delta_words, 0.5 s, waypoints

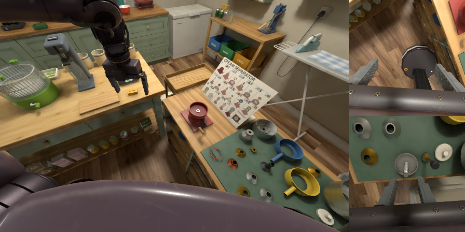R 568 531 -137, 0 100 0, 89 0 46, 38. L -172 318 359, 0 100 0, 99 0 -12, 110. Base. Camera 692, 0 81 59, 100 0 0

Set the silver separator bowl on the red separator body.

R left 2 down 6 tipaway 0 L right 0 tipaway 0 B500500500
